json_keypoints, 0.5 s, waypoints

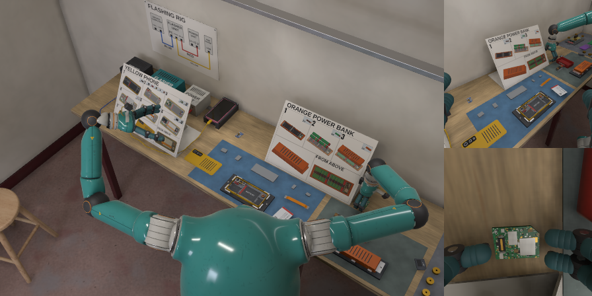R 397 -507 8, 0 0 -100, -79 61 0, 47, tips 0 -33 129, 12 31 131, -12 32 131. L 440 308 422, 24 -93 -30, -97 -24 -4, 126, tips 0 75 145, 12 -74 147, -12 -74 147. Base. Camera -710 -16 1609, 66 5 -75, 5 -100 -3
{"right": {"points": [396.9, -507.1, 128.3, 423.1, -527.4, 8.2, 370.4, -486.4, 8.3], "thumb": [0.0, -32.5, 129.5], "index": [11.5, 31.2, 130.8], "middle": [-11.5, 31.6, 130.8]}, "left": {"points": [411.3, 419.0, 457.2, 368.8, 290.7, 418.8, 510.7, 325.2, 424.6], "thumb": [0.0, 75.1, 145.4], "index": [11.5, -74.1, 146.5], "middle": [-11.5, -74.1, 146.5]}, "base": [0.0, 0.0, 0.000]}

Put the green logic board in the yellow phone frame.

{"right": {"points": [396.4, -505.3, 117.4, 423.7, -526.1, -2.3, 370.9, -485.7, -2.9], "thumb": [0.0, -32.1, 130.1], "index": [11.5, 31.1, 130.8], "middle": [-11.5, 31.8, 130.8]}, "left": {"points": [410.5, 419.1, 457.0, 368.5, 290.6, 418.7, 510.3, 325.5, 424.8]}}
